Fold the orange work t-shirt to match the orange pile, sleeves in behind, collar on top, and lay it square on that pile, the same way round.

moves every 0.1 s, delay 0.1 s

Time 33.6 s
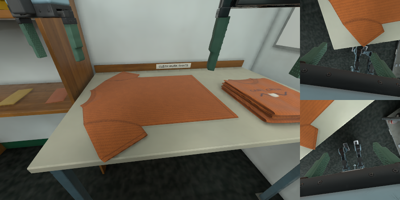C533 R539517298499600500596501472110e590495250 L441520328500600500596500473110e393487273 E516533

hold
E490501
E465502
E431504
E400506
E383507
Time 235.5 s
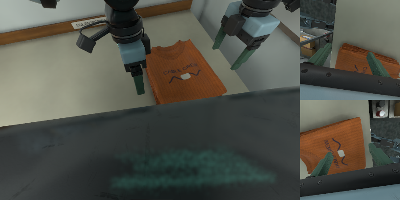C566 R557575321502599490529490405090e623519288 L488578301506598480472521594090e420492283 E491566

B499501500
B496506499
B492513498
B487519497
R497499498500500499500 B482525497
B479529496
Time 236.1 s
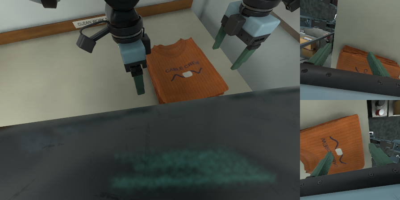C566 R557575321502599490529490405090e622519288 L488578301506598480472521594090e420492283 E491566

R500500499 B477533496
B477534495
B476535495
B477533495
B478531496
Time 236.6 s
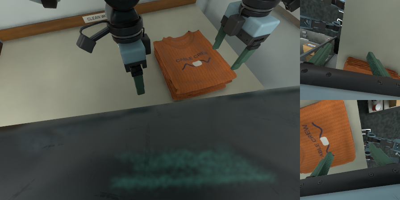C566 R558575321503599490529489405090e623519289 L488578301506598480472521594090e420493283 E491566

B481528497
B484523497
B488517497
B493511498
hold
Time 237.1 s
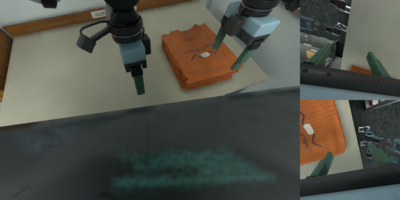C566 R558575322503599490529489405090e622519288 L488578301506598480472521594090e420493283 E491566

hold
hold
hold
hold
hold
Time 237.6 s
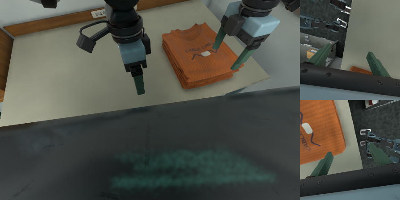C566 R557575321503599490529489405090e622519288 L488578301506598480472521594090e420493283 E491566

hold
hold
hold
hold
hold
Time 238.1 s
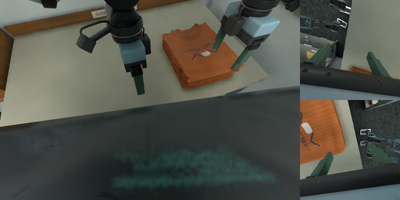C566 R558575321503599490529489405090e622519289 L488578301506598480472521594090e420493283 E491566

hold
hold
hold
hold
hold
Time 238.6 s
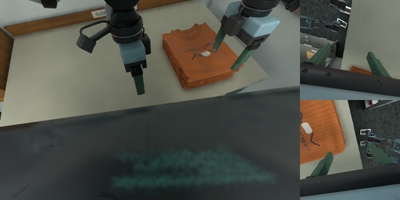C566 R558575321503599490529489405090e623519289 L488578301506598480472521594090e420493283 E491566

done
